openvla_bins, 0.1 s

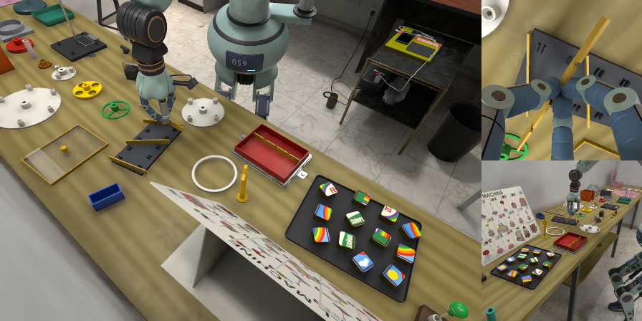R -211 -117 767, -4 63 77, -53 64 -56, 0, tips 0 -9 146, 6 4 146, -5 4 146. Base. Camera 609, 4 -63 -78

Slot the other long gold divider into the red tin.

147 131 122 128 129 129 12 128 128 128 128 128 128 128 128 128 128 128 128
